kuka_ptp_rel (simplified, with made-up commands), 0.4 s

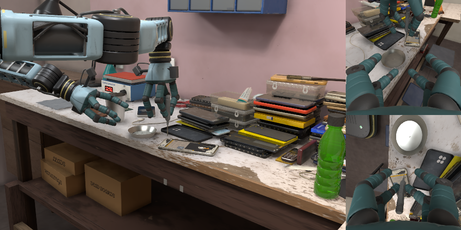R joints 86 20 -85 57 -99 97 -157, 589 -172 796, -5 -12 -99, 97 22 -8, 44, tips 19 -30 131, 19 30 131, -19 10 129, -19 -14 131. L joints 61 37 -86 108 -154 25 -48, 514 -62 778, 52 -74 -42, -82 -57 0, 87, tips 19 52 131, 19 -51 131, -19 -18 131, -19 18 131. Torso joints 540. Camera -100 -897 1070, 68 68 -27, 71 -71 1

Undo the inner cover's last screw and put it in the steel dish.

R: PTP_REL {A1 -0.09, A2 -5.90, A3 2.84, A4 -17.12, A5 2.40, A6 0.35, A7 36.54}
R: GRIP(43.9)
L: PTP_REL {A1 -0.03, A2 0.01, A3 0.03, A4 0.06, A5 -0.05, A6 0.05, A7 0.02}
L: GRIP(86.4)
